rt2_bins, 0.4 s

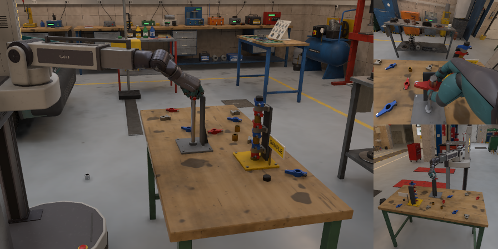R 729 -218 244, 22 45 -86, 90 -43 0, 25, tips 16 28 122, 23 67 123, 7 69 123, -8 28 64, -17 31 56. Base. Camera 366 -1620 637, 22 91 -34, 97 -23 0

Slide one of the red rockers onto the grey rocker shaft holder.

0 128 127 65 128 128 128 227 128 128 128 128 128 128 128 128 128 128 128 128 128 128 128 128 128 128
